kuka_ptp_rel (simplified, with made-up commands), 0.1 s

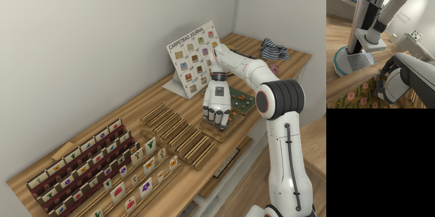R joints 37 28 79 -41 139 148, 449 -269 864, -2 -1 -100, -53 85 0, 0, tips 24 51 154, 26 81 157, 9 64 89, -14 60 79, -31 59 73. Torso joints 326. Base. Camera 92 474 1634, 52 -56 -65, -75 -66 -3

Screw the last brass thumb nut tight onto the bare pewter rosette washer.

PTP_REL {A1 1.15, A2 -0.83, A3 1.20, A4 4.36, A5 -3.23, A6 6.17}
GRIP(0.4)
